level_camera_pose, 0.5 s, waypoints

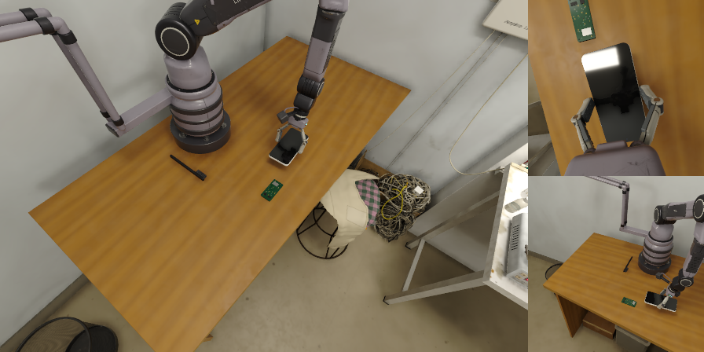R 120 593 514, -17 95 -26, -84 1 55, 72. Camera 648, 5 84 55, 100 -6 0
R530648379483595474416501555072

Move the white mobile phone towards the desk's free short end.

R502647343485595472414501551060
